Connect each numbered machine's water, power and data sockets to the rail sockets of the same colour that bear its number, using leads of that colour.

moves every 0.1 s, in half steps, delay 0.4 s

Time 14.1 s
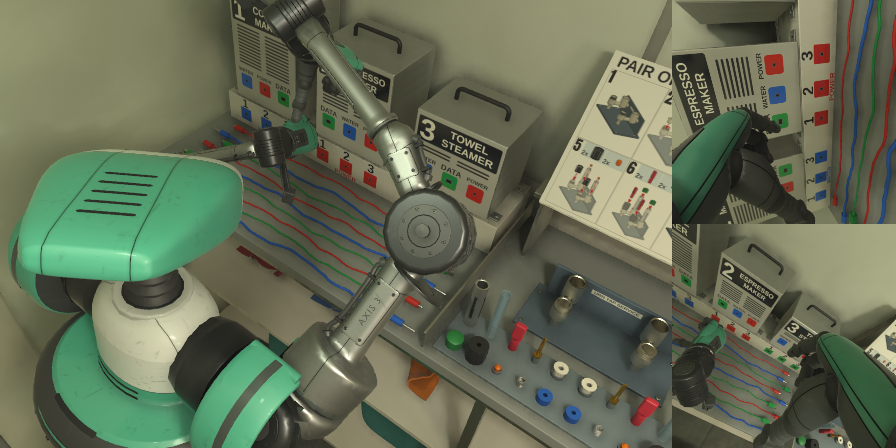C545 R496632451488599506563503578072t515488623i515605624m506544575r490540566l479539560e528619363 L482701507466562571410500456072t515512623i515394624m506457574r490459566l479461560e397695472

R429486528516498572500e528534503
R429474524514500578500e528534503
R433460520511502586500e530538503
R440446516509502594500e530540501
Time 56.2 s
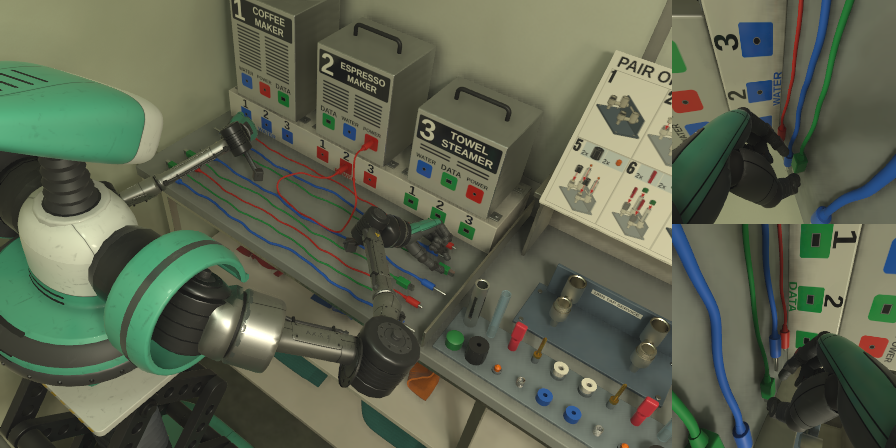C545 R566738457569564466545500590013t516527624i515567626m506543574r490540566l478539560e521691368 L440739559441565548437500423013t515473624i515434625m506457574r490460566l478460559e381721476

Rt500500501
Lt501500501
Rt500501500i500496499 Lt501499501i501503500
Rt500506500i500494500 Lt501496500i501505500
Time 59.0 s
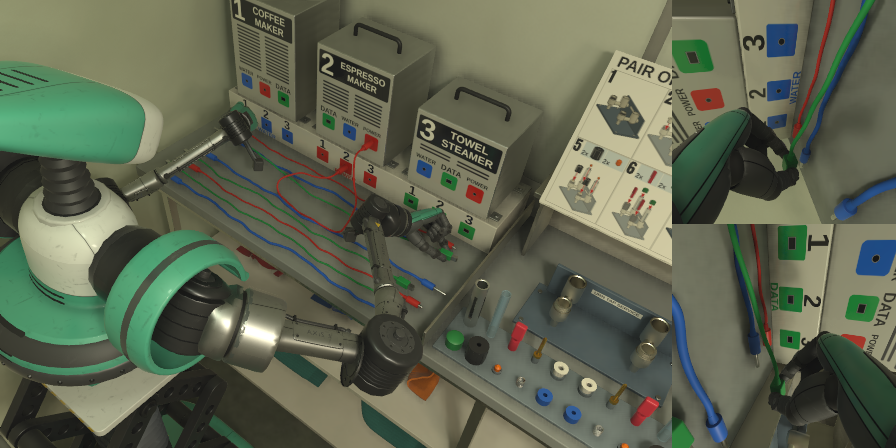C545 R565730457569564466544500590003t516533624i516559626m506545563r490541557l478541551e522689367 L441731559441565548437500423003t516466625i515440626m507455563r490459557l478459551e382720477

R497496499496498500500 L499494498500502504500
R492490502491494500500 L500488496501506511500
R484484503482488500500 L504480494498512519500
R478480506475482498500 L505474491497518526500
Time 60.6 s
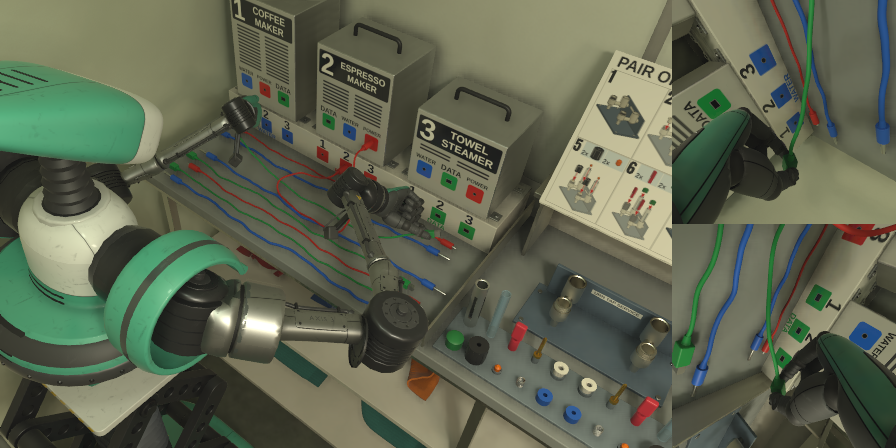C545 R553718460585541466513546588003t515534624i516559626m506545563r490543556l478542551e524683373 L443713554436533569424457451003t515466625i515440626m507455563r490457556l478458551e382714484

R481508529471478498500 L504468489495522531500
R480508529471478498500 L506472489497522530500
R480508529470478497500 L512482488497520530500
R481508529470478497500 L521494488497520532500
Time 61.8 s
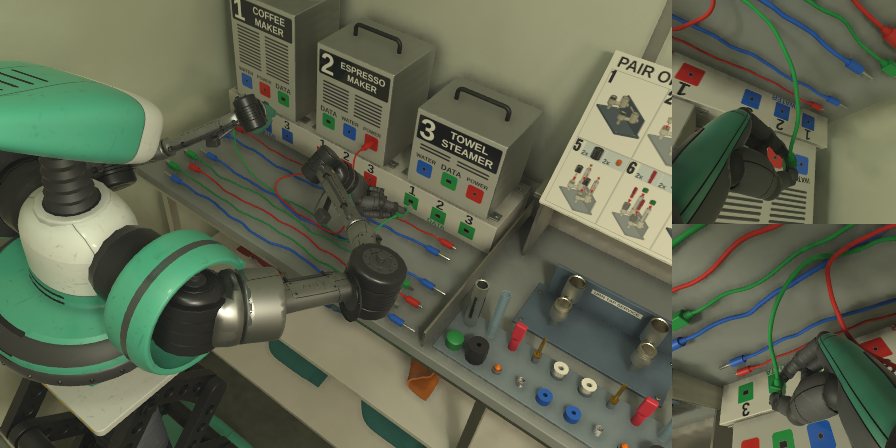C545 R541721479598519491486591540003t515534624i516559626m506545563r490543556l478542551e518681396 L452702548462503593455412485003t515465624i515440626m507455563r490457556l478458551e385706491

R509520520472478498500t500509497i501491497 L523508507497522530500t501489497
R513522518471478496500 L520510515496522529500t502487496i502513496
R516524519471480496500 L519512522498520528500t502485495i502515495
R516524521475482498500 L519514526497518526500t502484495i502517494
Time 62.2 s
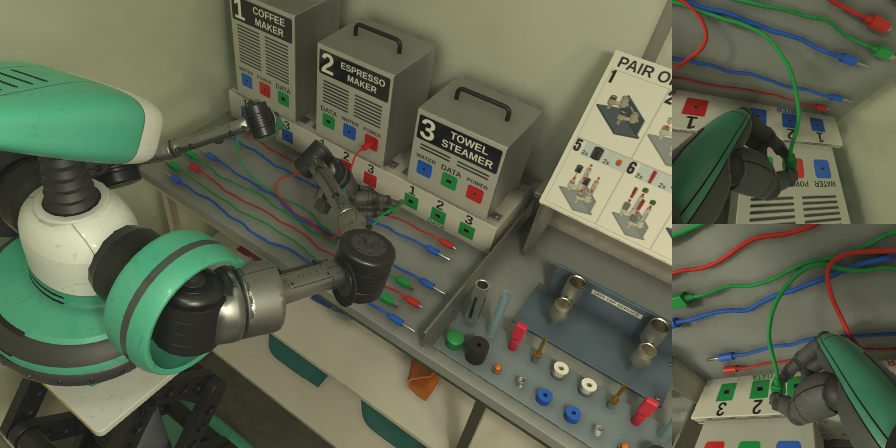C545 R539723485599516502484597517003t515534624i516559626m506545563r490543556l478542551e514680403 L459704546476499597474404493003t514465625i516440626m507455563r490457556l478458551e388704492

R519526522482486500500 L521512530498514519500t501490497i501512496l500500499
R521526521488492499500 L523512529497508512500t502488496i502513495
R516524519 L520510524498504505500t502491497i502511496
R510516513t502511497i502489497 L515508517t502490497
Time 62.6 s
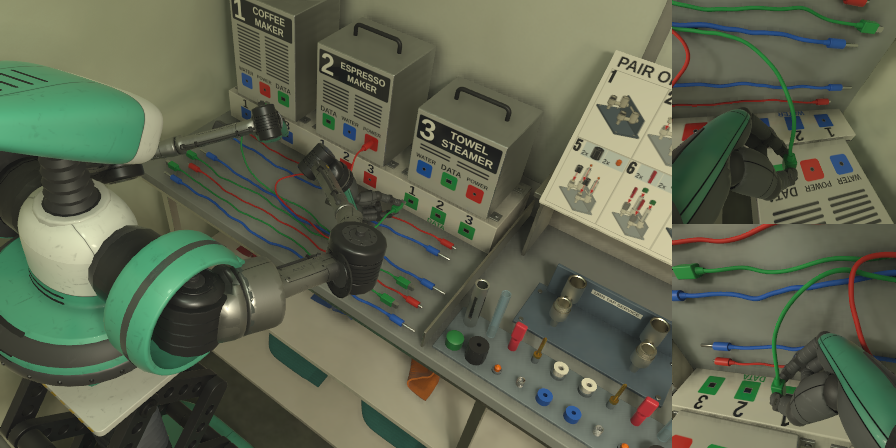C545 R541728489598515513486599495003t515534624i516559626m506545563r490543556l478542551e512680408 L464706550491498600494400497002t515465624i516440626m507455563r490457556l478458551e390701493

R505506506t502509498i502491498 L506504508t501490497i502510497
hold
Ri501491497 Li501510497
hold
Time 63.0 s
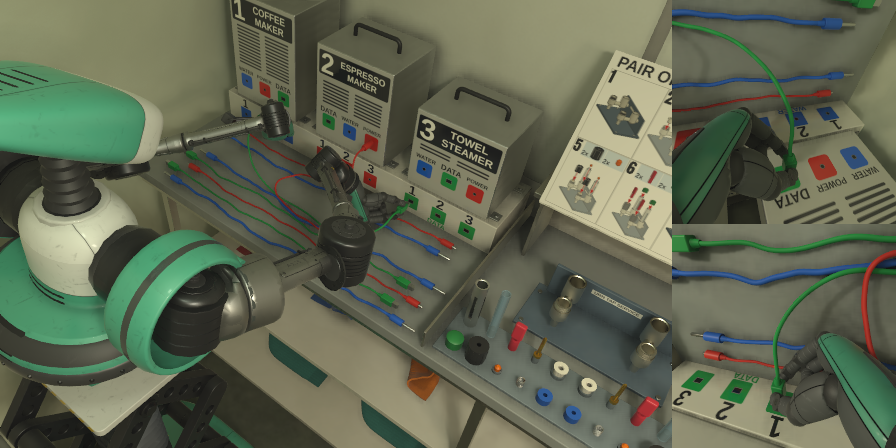C545 R545734493597515517487598487003t515534624i516559626m506545563r490543556l478542551e507681412 L469709555496499600501400499003t515466624i516440626m507455563r490457556l478458550e394698493

R500500500 L501498502500502500500
R501502502505502502500 L503498507498506496500
R503504505511504504500 L506498513496510491500
R505502506511504506500 L507498514496508491500
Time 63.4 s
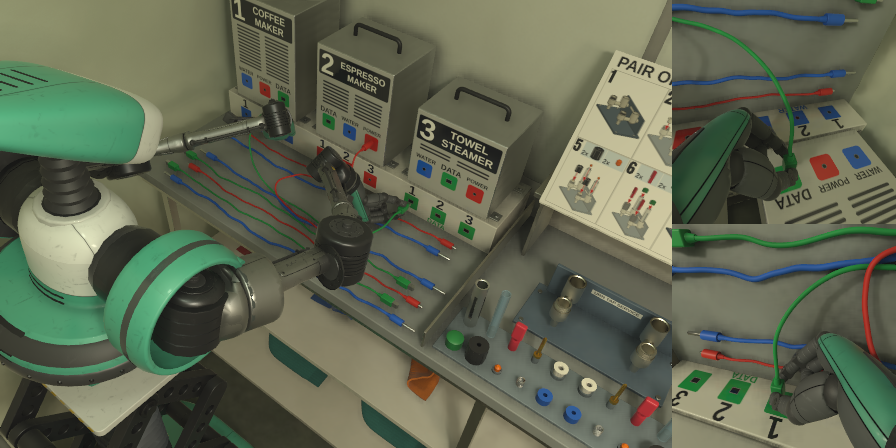C545 R545734494597515517487598487003t515534624i516559626m506545562r490543556l478542551e507682413 L469709556497499600501400499003t515465624i516440626m507455563r490457556l478458550e395698493

R506502508509502505500 L509498514497504495500
R505502506505500502500 L510498511499502498500
R505502506 L509500509
R505500506 L507500510500504500500
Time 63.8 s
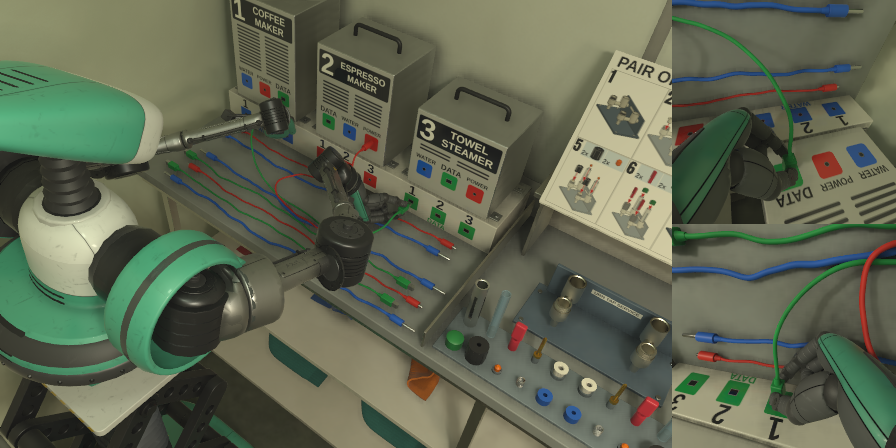C545 R546735495597516516485599492003t515534625i516559626m506545562r490543556l478542551e507682413 L470709558501501600497400501003t515465624i515440626m507455563r490457556l478458550e393698493

R506498508 L506498508500508500500
R509498509t500511496i501489496 L502498508502520499500t501488496i502512496
R511500510t500513496i502487496 L500500509502530499500t501487496i502514496
R511500508t500514496i503485495 L497500508502534499500t502485495i503516495
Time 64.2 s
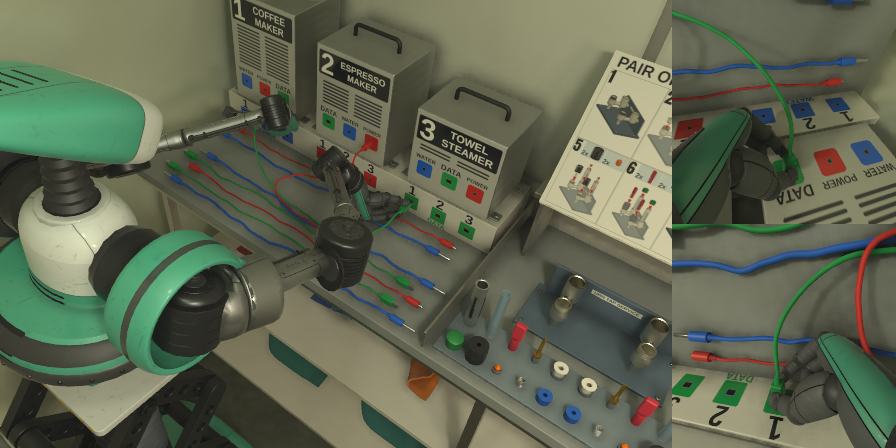C545 R547735496597517516483598495003t516534625i516559626m506545562r490543556l478542551e506682413 L472709560502501600496400502003t515465624i515440626m507455563r490457556l478458550e394697494

R511500508t499514495i503483494 L499498507502532499500t502483495i503518494
R509500505t499516494i503480492 L502498504502520499500t502482493i503520492
Rt499517494 L503498501t502481493i503521492
Lt502481493
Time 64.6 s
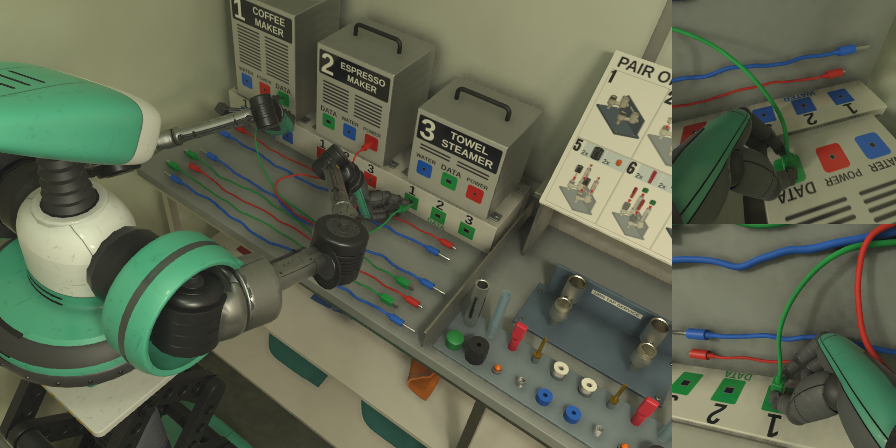C545 R547735497597517516483598495002t517535624i516560626m506545562r490543556l478542551e505682414 L472709561517501598496400502002t515465624i516440626m507455563r490457556l478458550e389698495

hold
hold
hold
hold
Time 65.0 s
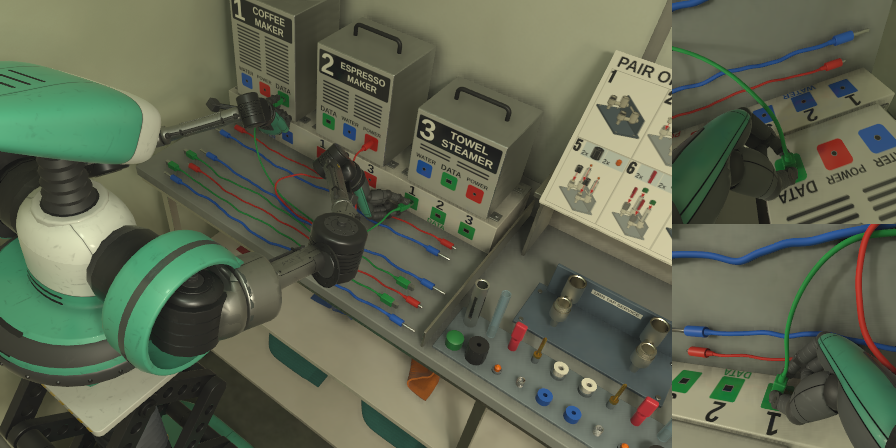C545 R548735498597517516483598495002t517536624i516559626m506545562r490543556l478542551e505682415 L472709561528500596496400502002t515464624i517440626m507455563r490457556l478458550e382699497

hold
hold
hold
hold
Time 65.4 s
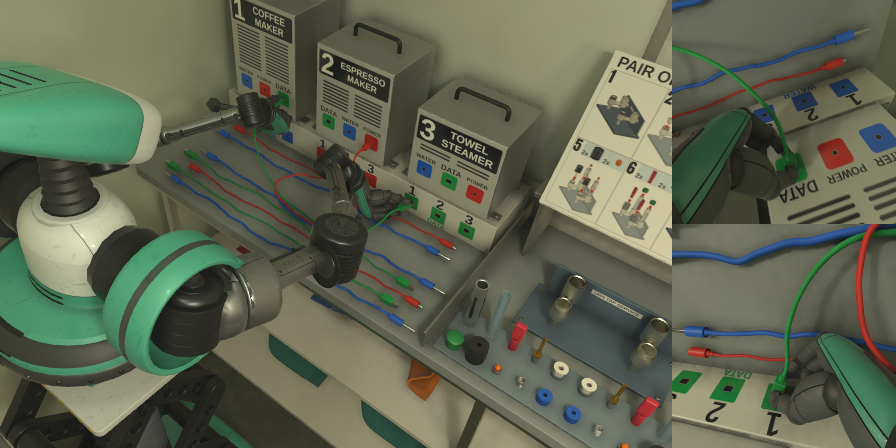C545 R548735498597517516483598495002t517535624i516559626m506545562r490543556l478542551e505682415 L472709561528500596496400502002t516464624i518440626m507455563r490457556l478458550e382699497

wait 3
Rt498517493
hold
R502500499e504492498
R497500493
R492500488
R488500488t501512497i503485495l500500499
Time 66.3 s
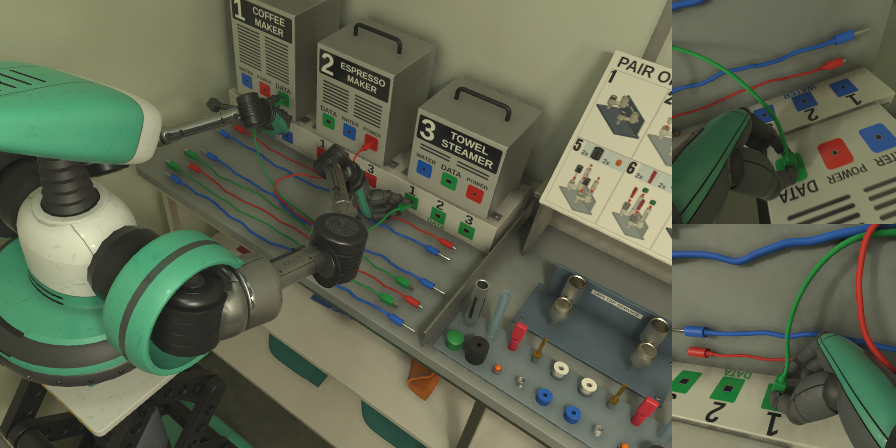C545 R548735498597517516483598495002t516535624i516559626m506545562r490543556l478542551e505682415 L472709561528500596496400502002t516464624i518440626m507455563r490457556l478458550e382699497

R492500493t501507499i502490497
R498500496
Rt502509497i501491497
hold
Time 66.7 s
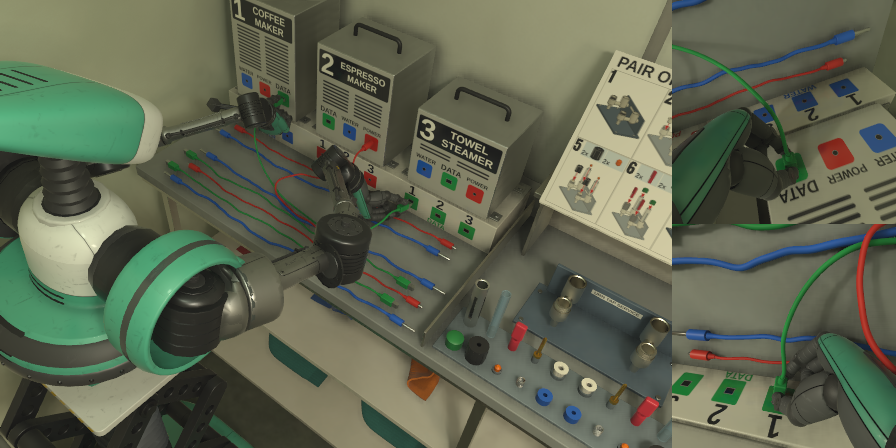C545 R547735496597517516483598495002t513535623i516559626m506545562r490543556l478542551e506681414 L472709561528500596496400502002t516464624i518440626m507455563r490457556l478458550e382699497

Lt502481493
R501500497507494501500
R503500496516488501500
R506500493523484502500t503509498l501500501
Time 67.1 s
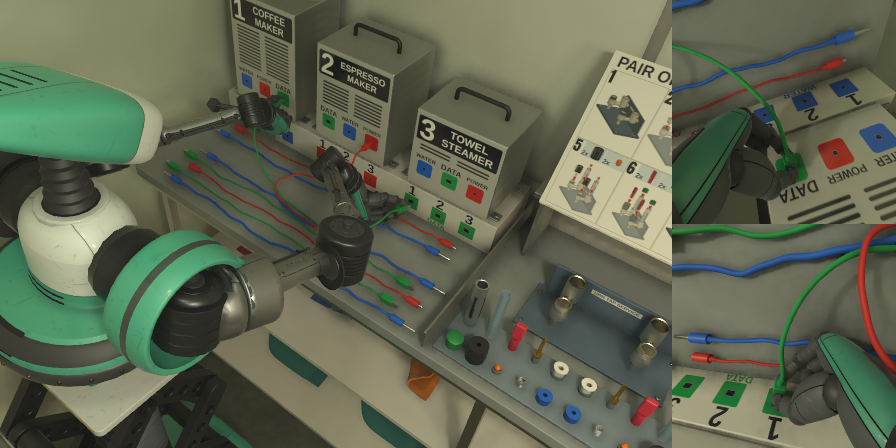C545 R546735496597517516483598495003t513534624i516559626m506545562r490543556l478542550e507682413 L472709561528500596496400502002t516464624i518440626m507455563r490457556l478458550e382699497

R506500493526482503500
R506502493523484502500
R504502494521486503500
R501500497514490502500
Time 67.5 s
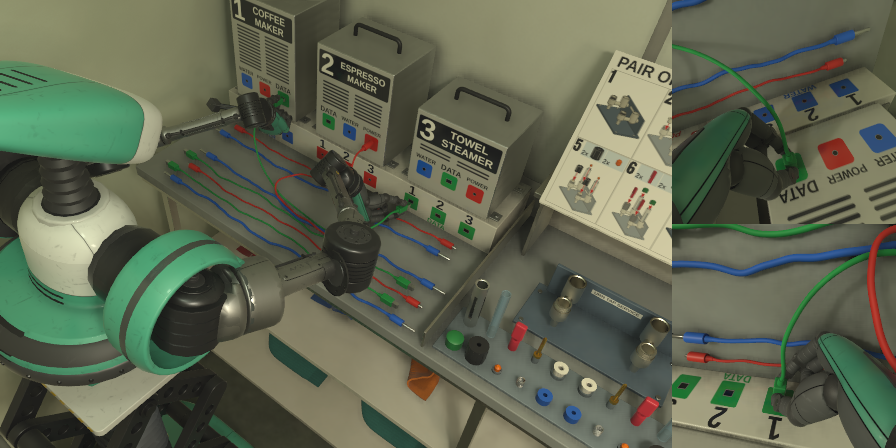C545 R546735495596516523483599501003t513534624i516559626m506545562r490543556l478542550e510682409 L472709561528500596496400502002t516464624i518440626m507455563r490457556l478458550e382699497

hold
R500500500
hold
hold
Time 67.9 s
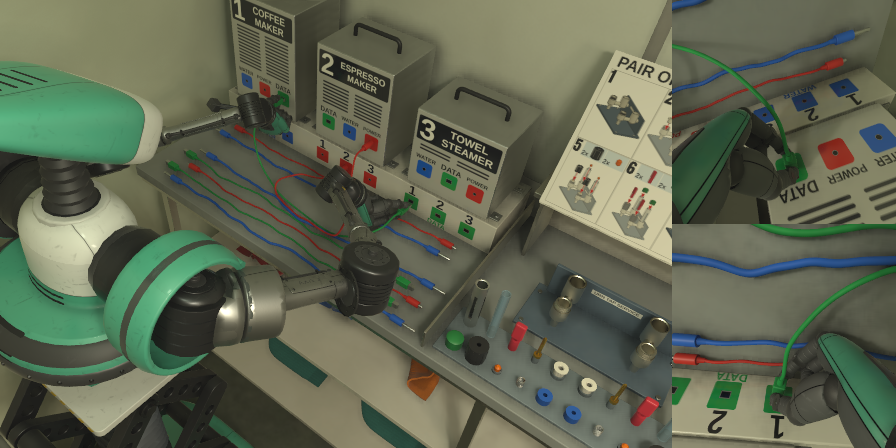C545 R547735495593514535480597515003t515534624i516559626m506545562r490543556l478542551e516682399 L472709561528500596496400502002t516464624i518440626m507455563r490457556l478458550e382699497

R500498500495498498500
R501498502489494494500
R501496502486492493500
R500498500486494493500 Lt503481493i501520492
R500498500489496496500
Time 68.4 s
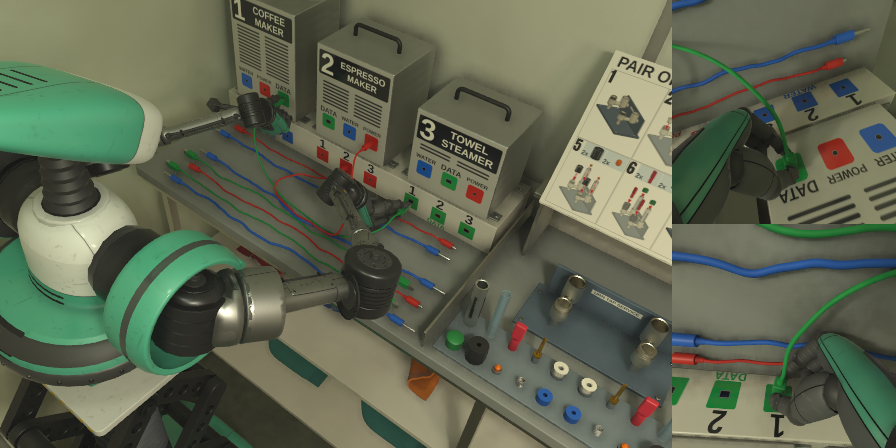C545 R547735495592513536480597516003t515534624i516559626m506545562r490543556l478542551e517683397 L472709561528500596496400502002t516464624i518440626m507455563r490457556l478458550e382699497

hold
hold
hold
R504500503
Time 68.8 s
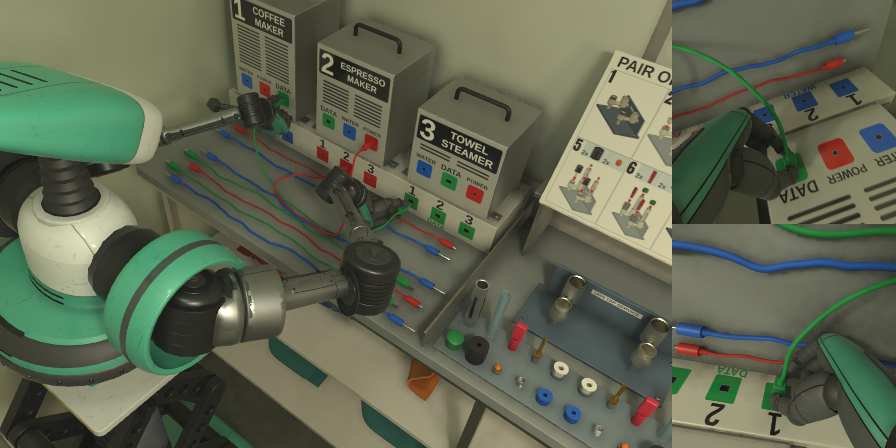C545 R547734495591513539483598507003t515534624i516559626m506545562r490543556l478542551e517682399 L472709561528500596496400502002t516464624i517440626m507455563r490457556l478458550e382699497

R505500506498500501500
R506500508
R506500508
R508500507
R509500509
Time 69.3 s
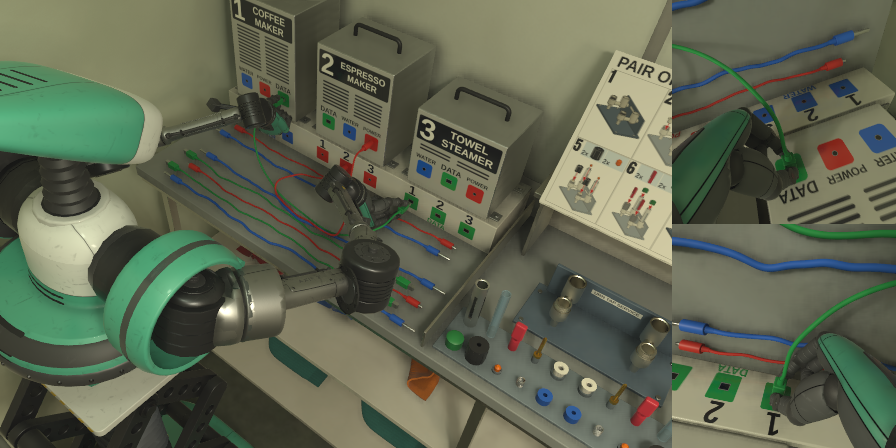C545 R547734495591513540484599505003t515534624i516559626m506545562r490543556l478542551e516681399 L472709561528500596496400502002t516464624i515440626m507455563r490457556l478458550e382699497

R509498509
R508498507t501510497i501490497
Rt501511497i502488496
Rt502513496i502486495
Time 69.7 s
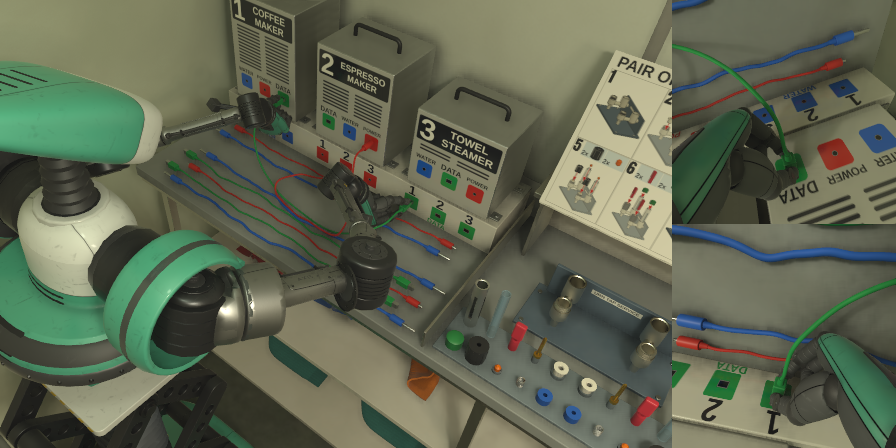C545 R548734497591514539483599504003t515534624i516559626m506545562r490543556l478542551e515681401 L472709561528500596496400502002t516464624i515440626m507455563r490457556l478458550e382699497

R504498505t501515495i502484494
Rt502516494i502482493
R504498505500498500500t502518493i503480492
R504498503502490499500t502518494
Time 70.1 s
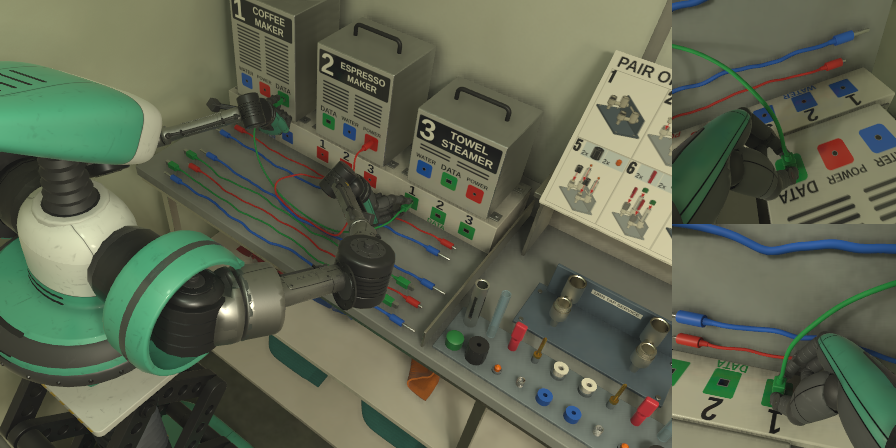C545 R549734498591514539483599503003t515534624i516559626m506545562r490543556l478542551e515681402 L472709561528500596496400502002t516464624i515440626m507455563r490457556l478458550e382699497

R505498502504484498500i503481492 Lt502481493
R504500500504486498500
hold
R504498503500498500500
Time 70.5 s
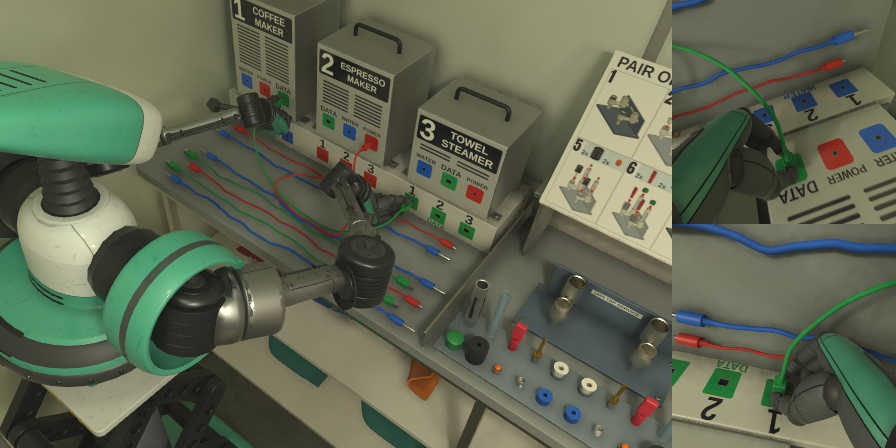C545 R549735498591514540483599503002t515535624i516559626m506545562r490543556l478542551e515681402 L472709561528500596496400502002t516464624i515440626m507455563r490457556l478458550e382699497

hold
hold
R504500505498502501500t503521492i503478491 L507498501498490501500t502478491i504524490
R505502506497504504500t504527489i504472487 L511498504496482502500t503472487i506529486
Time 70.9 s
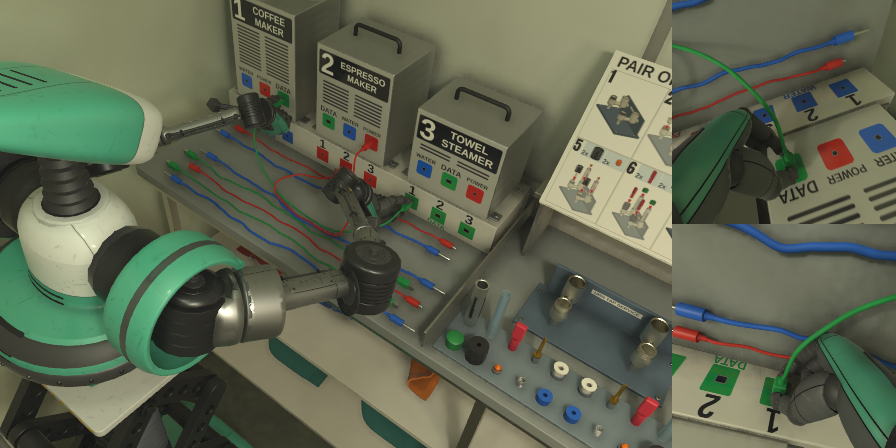C545 R549734498587513547484599504002t515535624i517559625m506545562r490543556l478542551e517681398 L472709561528500596496400502002t516464624i515440626m507455563r490457556l478458550e382699497

R510500511497502504500t504528488i506471486 L514498507497486504500t503471487i504530485
R514500516497500504500 L512498512497494504500i502531485
R516500519496498502500 L514498516496498502500
R519500522496498502500 L516498519496500502500
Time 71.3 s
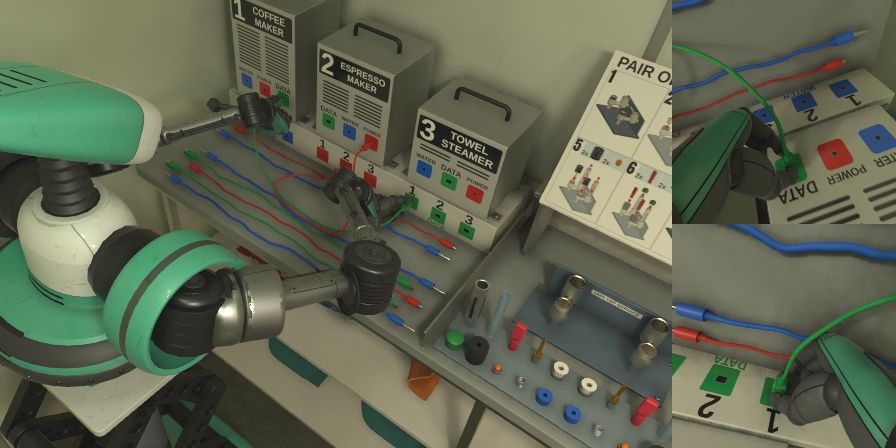C545 R549735498587513547483599503002t515535624i516559625m506545562r490543556l478542551e517681399 L472709561526501597496400502002t516464624i517440626m507455563r490457556l478458550e383699496

hold
hold
R516502515501500502500 L511500515500502500500
hold
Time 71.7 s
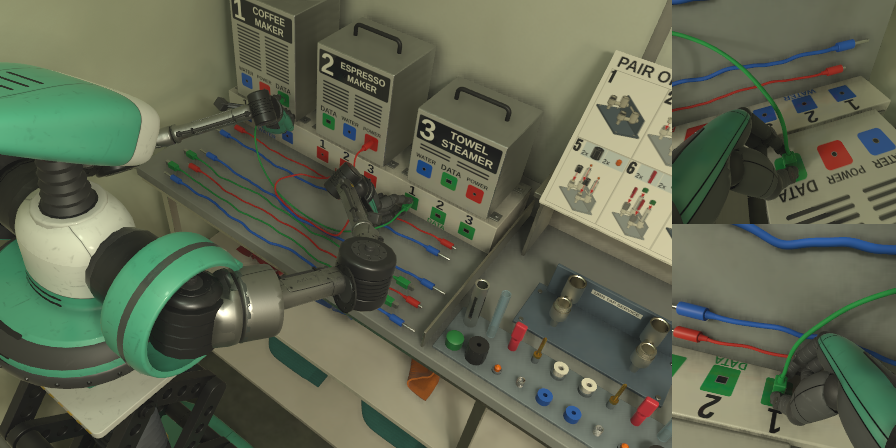C545 R550735498588516545481598500001t515535624i516559625m506545562r490543556l478542551e515681401 L473709561519504598498400504001t517464624i517440626m507455563r490457556l478458550e389697496

R516502515
hold
hold
R516502515498500501500
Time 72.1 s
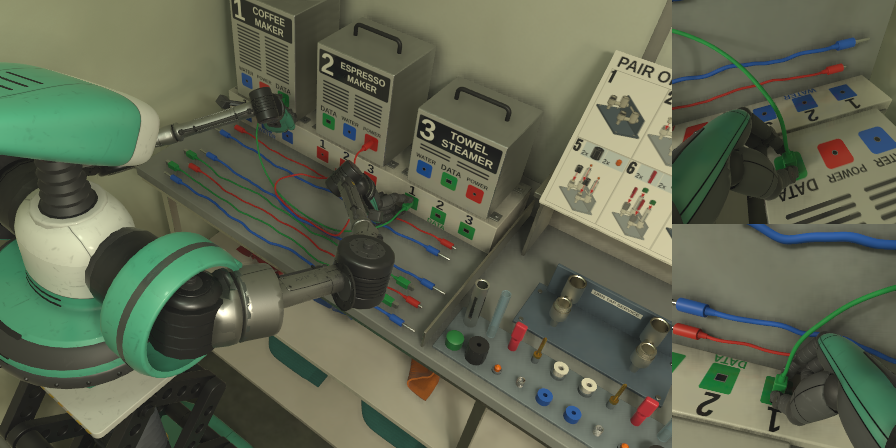C545 R550735499587517545481598500001t516536624i516559626m506545562r490543556l478542551e515681402 L474709562519505598499400505001t517463624i517440626m507455563r490457556l478458550e390697496

R517502517
R519502517
R519502517
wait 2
L503500501
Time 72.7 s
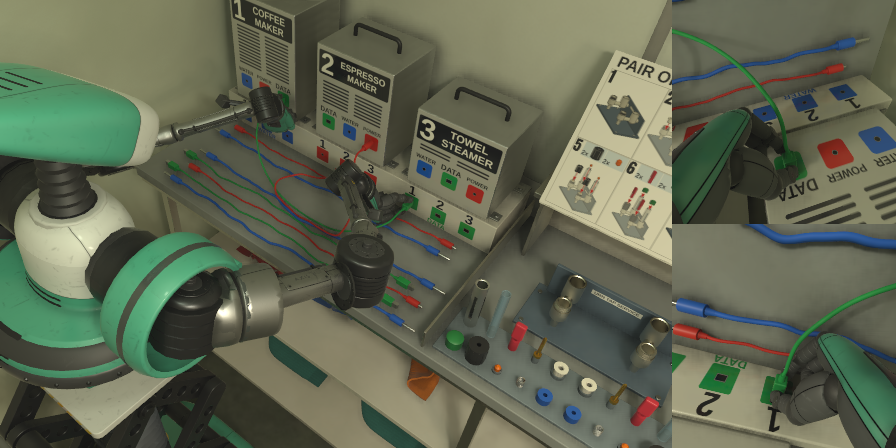C545 R550735499588518545481598499001t516536624i516559626m506545562r490543556l478542551e515681402 L474709562519505598499400506001t517463624i517440626m507455563r490457556l478458550e390697496

L497498493
L497500493
hold
hold
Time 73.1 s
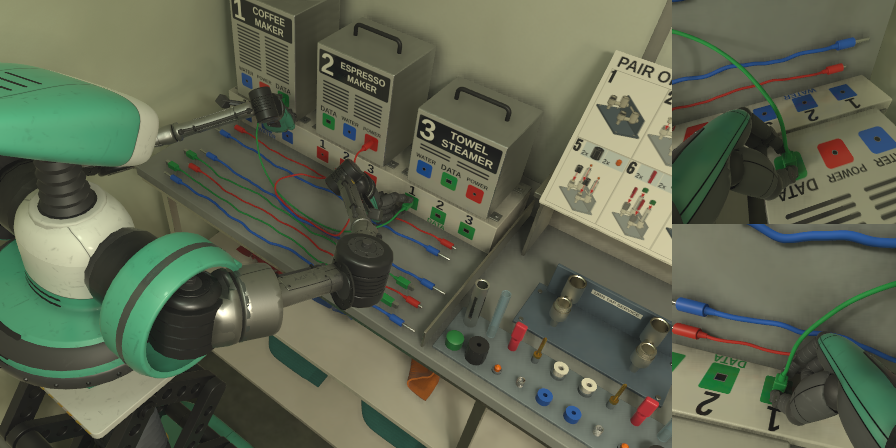C545 R550734499588518545481598499001t517536623i516560626m506545562r490543556l478542551e515681402 L474709562519505598499400506000t516463624i517440626m507455563r490457556l478458550e390697496

hold
R512502507501496502500t500514495i502484494
R505500502499494503500t499500500i500499500
R503500501499494503500t500499500i500501500
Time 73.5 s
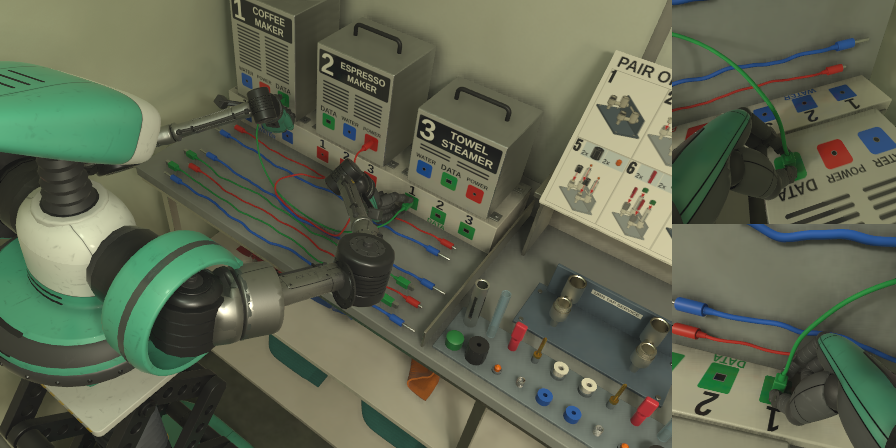C545 R550735500588518544481598499001t518536623i516560626m506545562r490543556l478542551e515681402 L473709562520505598499400505001t515463624i517439627m507455563r490457556l478458550e388697496

Rt500499500i500502500
Rt499498500 Lt505473488i505532484
Rt499497500i500502499
R500500496t498492501i500505500m500499504r500498503l500499501
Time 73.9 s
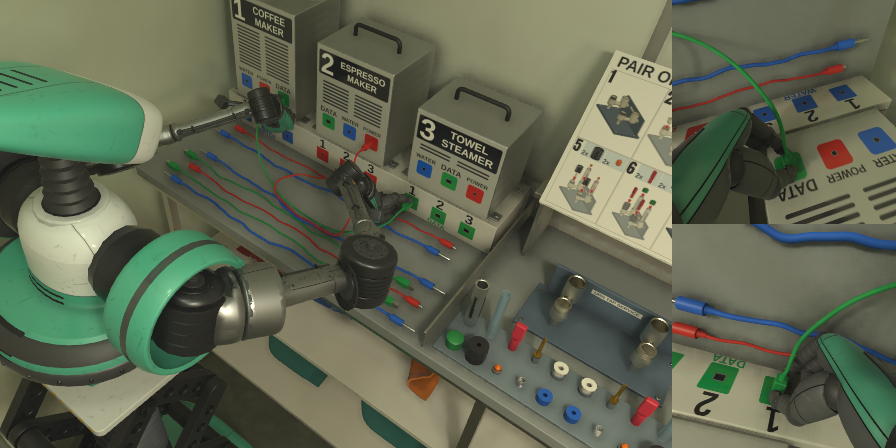C545 R550735500587518547480598498002t518535623i515561626m506545562r490543556l478542551e516681401 L473709562520505598499400505001t515463624i517440627m507455563r490457556l478458550e388697496

R496500491t496491502r500499503l501498505
R491500485t496491501i500502500m500499507r500498507l500499504
R485500478t496493501i499501500m500500505l500499503
R482500475t499500500r500500503l500500502
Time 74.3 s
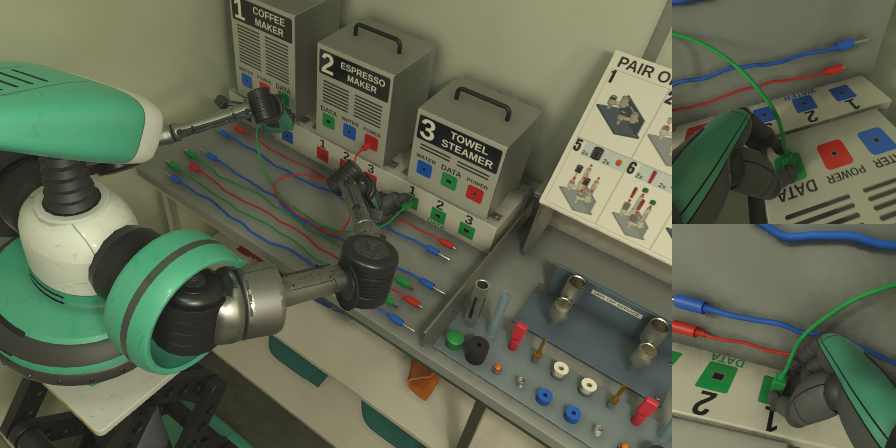C545 R550735500586519547480598498005t519534623i516563625m506545563r490543556l478542551e516681401 L473709562520505598499400505001t515463624i516440626m507455563r490457556l478458550e388697496

R484500476m500500502r500500502
R489500485t501504500m500500502r500500502l500500502
Rt501502500m500500502
Ri500502500m500500502r500500502l500500502
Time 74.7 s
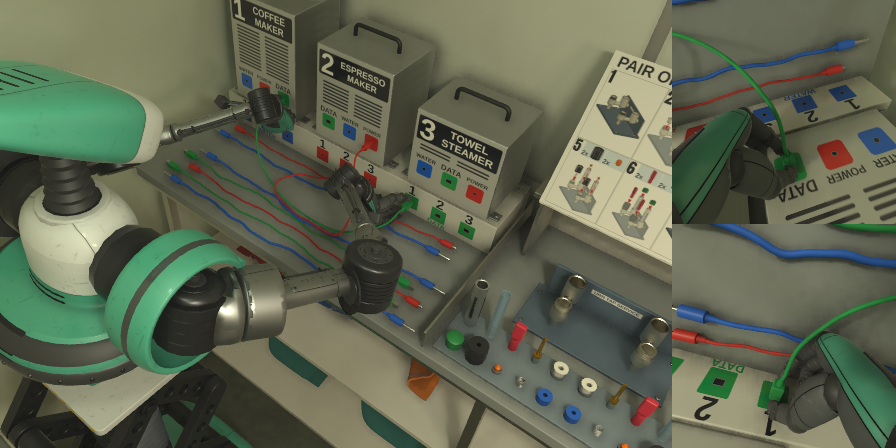C545 R548735497586519547480598498016t514524625i515565625m506543570r490541563l478540556e517681398 L473709562520505598499400505001t515463624i516440626m507455563r490457556l478458550e388697496

R499500498m500500502r500499501l501500501
Rt500503500i500497500m500500502l501499501
R498500501t500506500i500496500
R499500503499500503500i500495500
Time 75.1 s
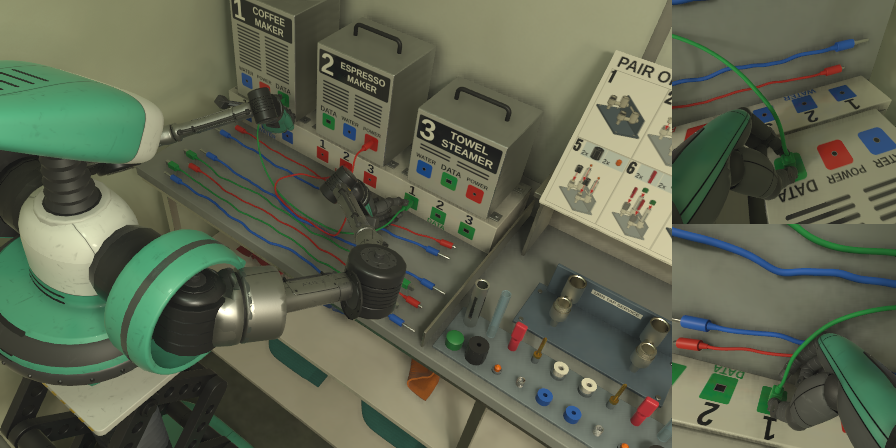C545 R546735494586519547480598498012t515527625i515565626m506543572r490541565l478540558e518681396 L473709562520505598499400505001t515463624i516440626m507455563r490457556l478458550e388697496

Rt500505500i501495500
Rt500500499i501495500
Ri501495500
R500500500i500495500
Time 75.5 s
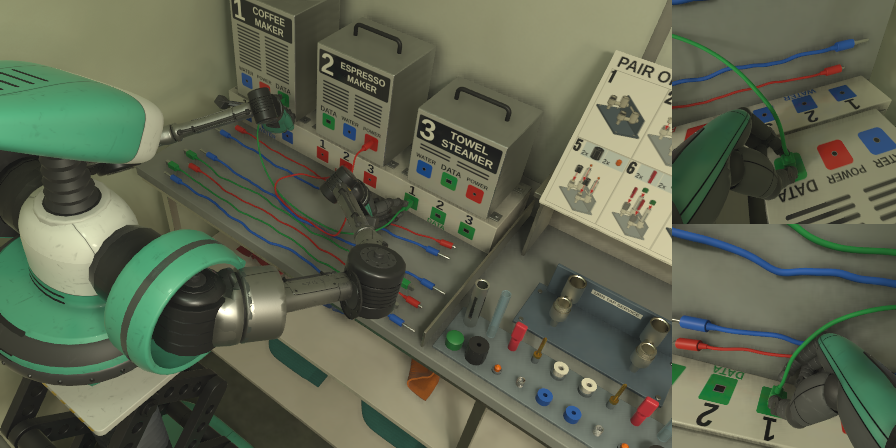C545 R546735495586519547479598498007t515531625i515562625m507543574r490540566l479539559e518681396 L473709562520505598499400505001t515463624i516440626m507455563r490457556l478458550e388697496

Rt500499500i500495500e499494503
Rt500503500i500496499
Rt500509499i501492497m500501499r500501498l500501499
R500498500m500501498r500500497l500501498
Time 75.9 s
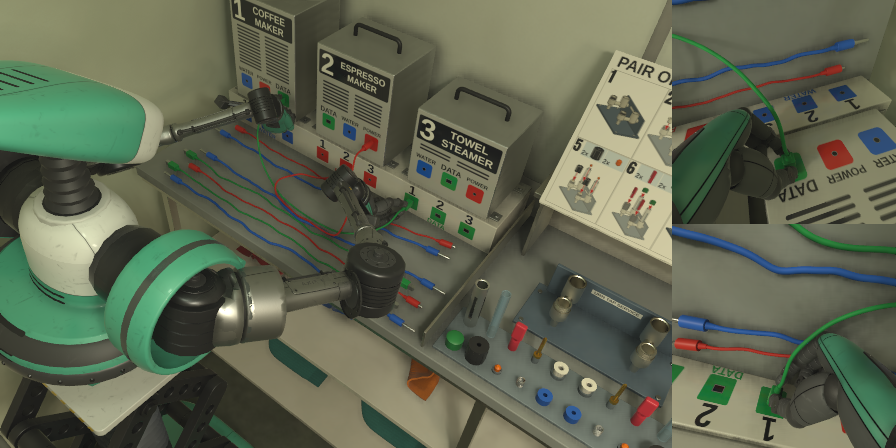C545 R546735495586520547478598498003t515531624i516557626m507543574r490540566l479539559e518681396 L473709562520505598499400505001t515463624i516440626m507455563r490457556l478458550e388697496

Rt500509498i501492497m500500497r500500497
Rt501510497i502491497m500500497r500500497l500500498
R504498503t501511497i502489497m500500497l500500498
R507498506t501512497i502488496m500500497r500501498l501501498
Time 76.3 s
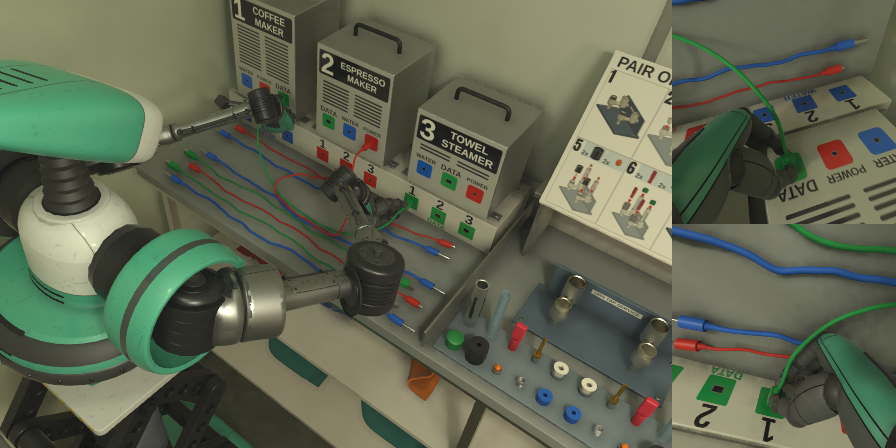C545 R546735495586520547478598498002t515532625i516554626m507543573r490540565l479539558e518680397 L473709562520505598499400505001t515463624i516440626m507455563r490457556l478458550e388697496

R507498506t501513496i502486495r500501498l501501498
Rt500515495i502485494m500501498r500501498l500501498
Rt501516495i503484494m500501498r500501498l500500498
Rt501517495i503483493m500501498r500501498l500500498
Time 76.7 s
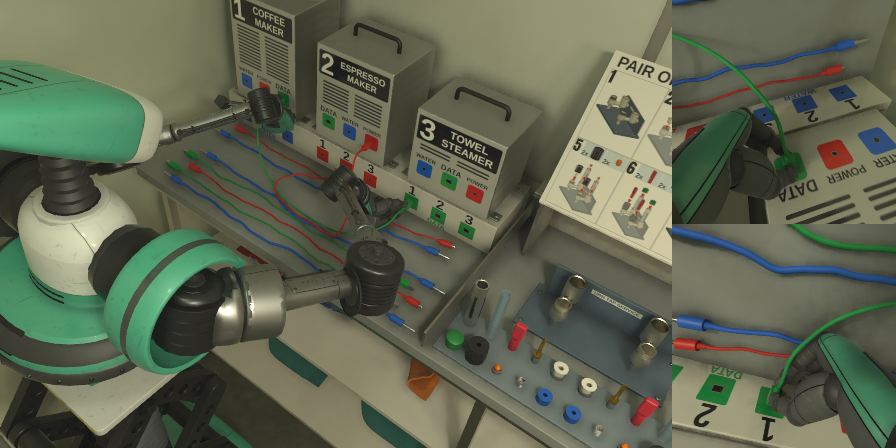C545 R546735495586520547478598498001t516533624i517554626m507543569r490540562l478540556e518680397 L473709562520505598499400505001t515463624i516440626m507455563r490457556l478458550e388697496

Rt501518494i503482492m500501498r499501498l500501498
R510500506
R513500509t501519494m500500498r500501498l500501499
R515500513
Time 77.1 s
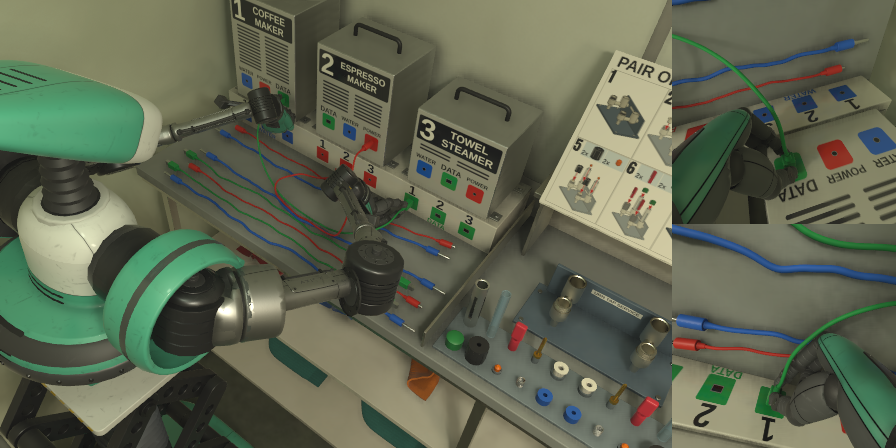C545 R546735495586520547478598498001t516533624i518554626m507544566r490542559l479541553e518680397 L473709562520505598499400505001t515463624i516440626m507455563r490457556l478458550e388697496

R518502516
hold
hold
R505500502
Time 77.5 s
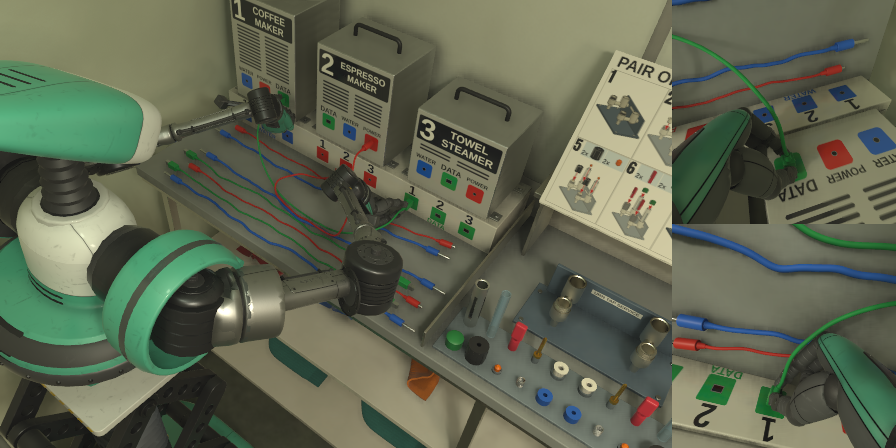C545 R546735495586520547478598498001t516533624i516553626m507545564r490543557l478542552e517680397 L473709562520505598499400505001t515463624i516440626m507455563r490457556l478458550e388697496

R494500492
R494502492
L497498495
R496500497t500515495i503485494 Lt504475489i505528487
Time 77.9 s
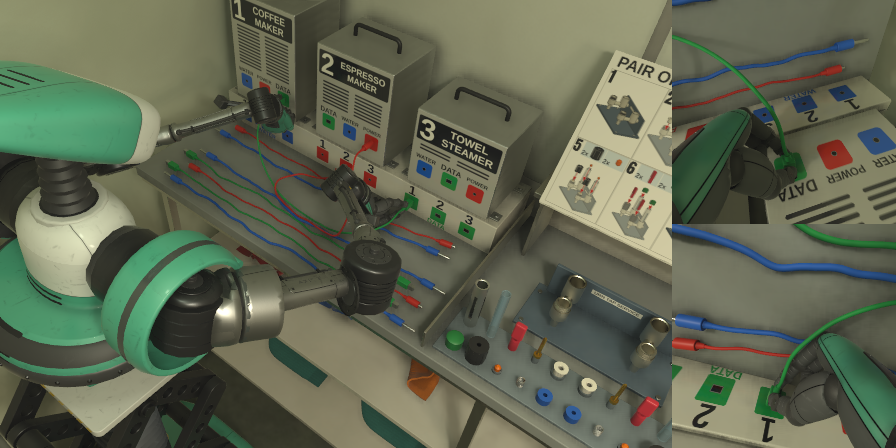C545 R546736496586520547478598498001t516532625i517553625m507545563r490543556l478542551e517680398 L473709562520505598499400505001t515463624i516440626m507455563r490457556l478458550e388697496

Rt500516494i503484493 Lt505472487i506531485
R499500498
R506500504
R514500511
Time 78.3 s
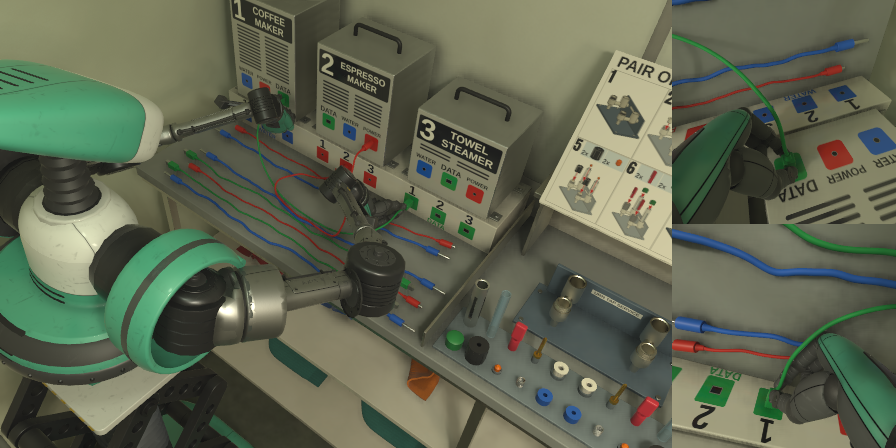C545 R546736495586520547479598498000t517536624i517551625m507545563r490543556l478542551e518680397 L473709562520505598499400505001t515464624i516440626m507455563r490457556l478458550e388697496

R520500519
R528502522
R529502519
hold
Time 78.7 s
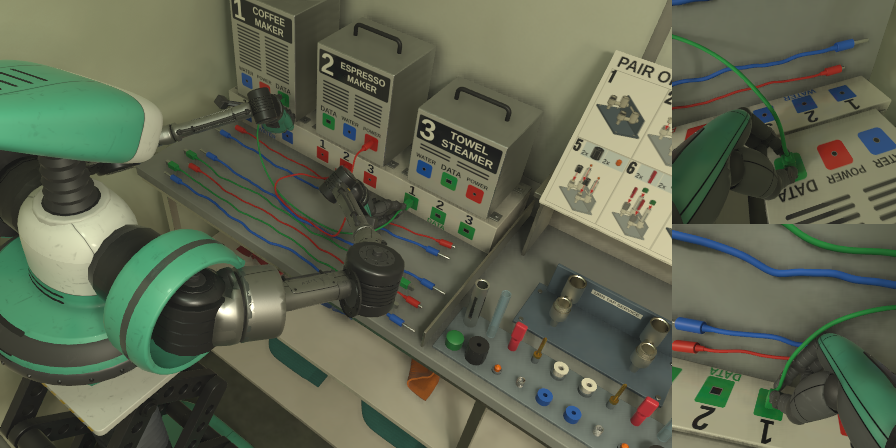C545 R546736495586520547478598498000t516536624i517550625m507545563r490543556l478542551e518680397 L473709562520505598499400505001t515463624i516440626m507455563r490457556l478458550e388697496

hold
R516502506t496513496i502487495
R504500498t496504498i501498498m500499504r500499502l500499501
R498500496t495494500i499511500m500500506r500498507l500499504
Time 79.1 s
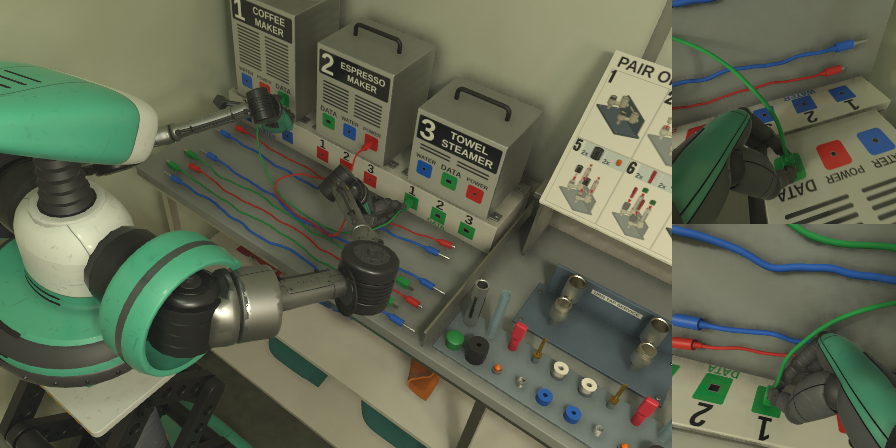C545 R545735496586519547479598498000t520537623i517550625m507545563r490543556l478542551e517681398 L473709561520505598499400505001t514463624i515439626m507455563r490457556l478458550e388697496

R496498497t495491501i498516501m500498508r500497506l501498505
R495498498t495490501i498516501m500500504r500499506l500499503 Lt504480492i505525490
Rt496492501i499508500m500500503r500500504l500500502 Lt504478491i505526489
Rt499497500i499505500m500500503r500500502l500500502 Lt504475489i506529486
